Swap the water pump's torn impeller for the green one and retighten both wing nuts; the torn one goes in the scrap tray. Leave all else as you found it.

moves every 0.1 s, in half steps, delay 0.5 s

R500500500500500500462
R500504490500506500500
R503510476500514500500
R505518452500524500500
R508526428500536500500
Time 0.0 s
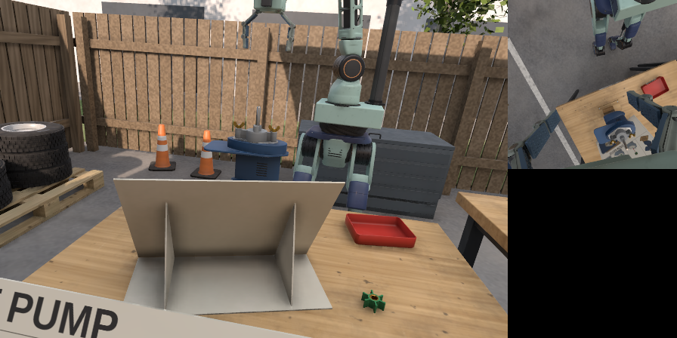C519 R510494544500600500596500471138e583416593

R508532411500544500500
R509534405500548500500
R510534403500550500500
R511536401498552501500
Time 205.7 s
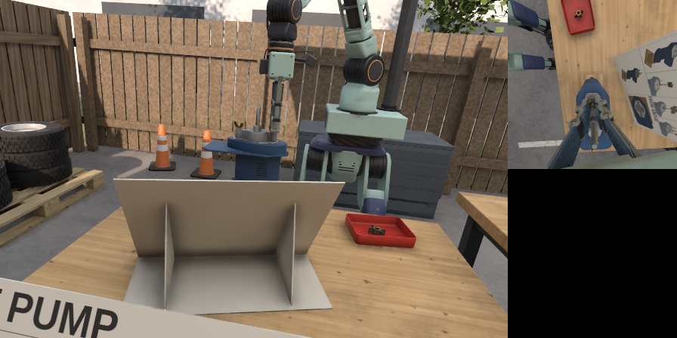C519 R517542465500600499496499400012e562426524

R498500501501504502513
hold
hold
hold
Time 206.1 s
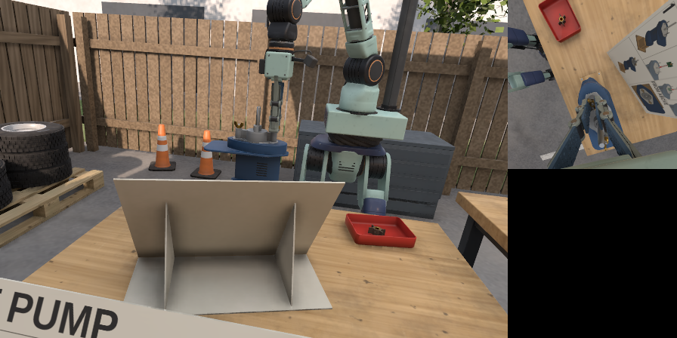C519 R517542465500600499478499402012e563426524

R502494499
R500478500
R500456500
R501430502
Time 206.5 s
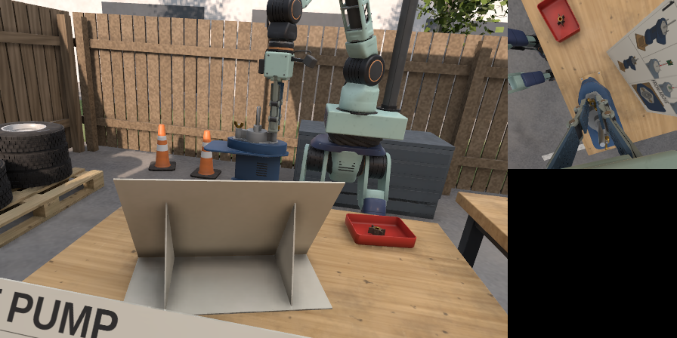C519 R517542465500600500477500403022e563426524

R506412505502500499540
R519410521502500499540
R537424538500500500540
R550434553499500498540
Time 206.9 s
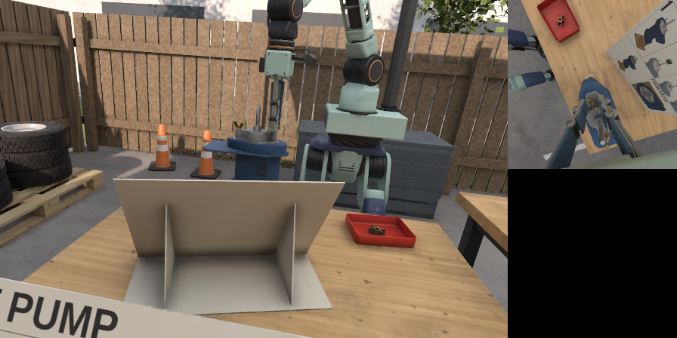C519 R517540465500600500476500403025e564425524

R553444558502500499540
R543460548502500499540
R529476531502500499531
R512490514
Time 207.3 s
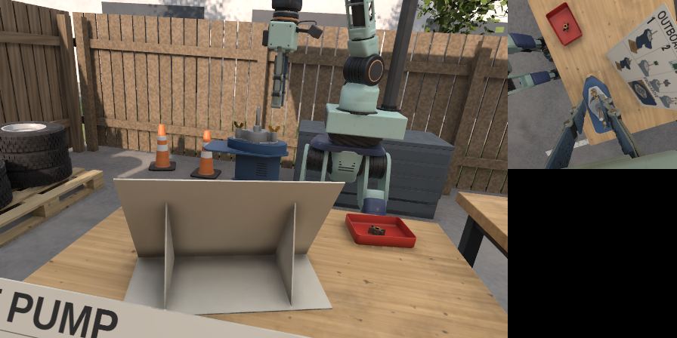C519 R520521468499600500476500403044e575419532

R502498503
hold
R500500500
hold
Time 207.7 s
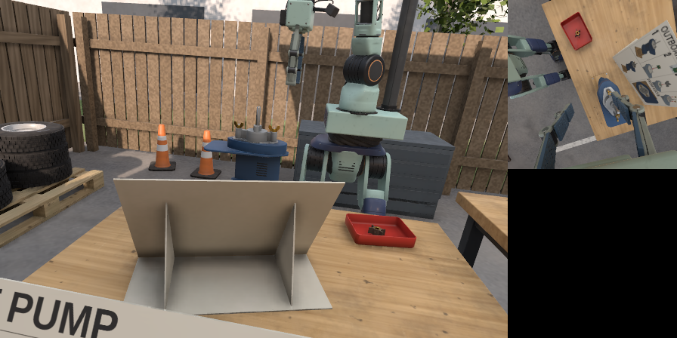C519 R529511478499600499476499403093e587416540

hold
hold
hold
hold
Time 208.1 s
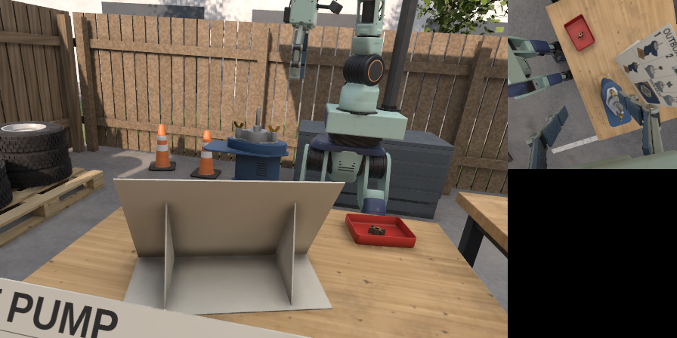C519 R531510479500600500476500403110e589415541

hold
hold
hold
hold
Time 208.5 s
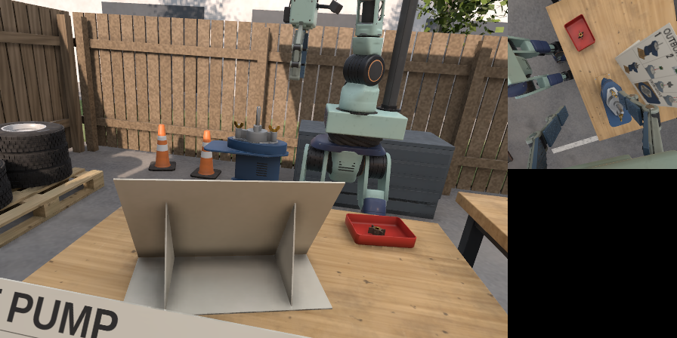C519 R531509479500600500476500403110e589415541

hold
hold
hold
hold
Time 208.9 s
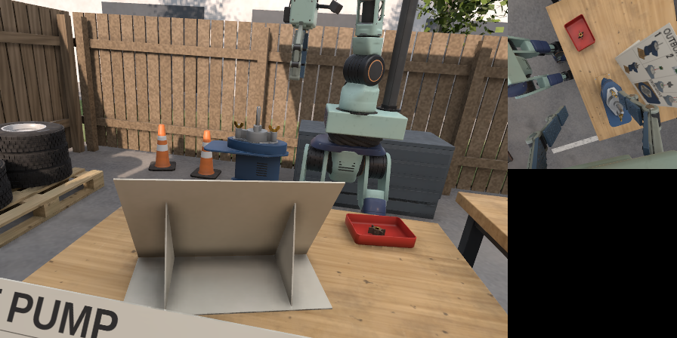C519 R531509479500600500476500403110e589415541

done
